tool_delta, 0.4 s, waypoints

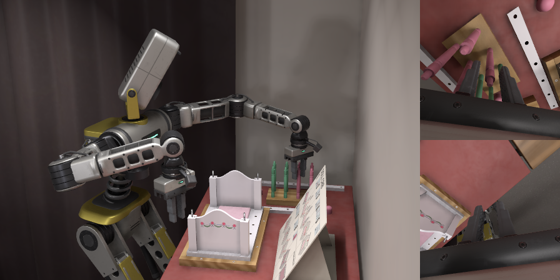R -113 670 1326, 0 100 1, -68 1 -73, 21. L 320 825 1954, 0 100 0, -84 0 -54, 32. Base. Camera 951, -1 32 95, 100 3 0

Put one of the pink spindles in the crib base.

L500500518500500500500 B500500500
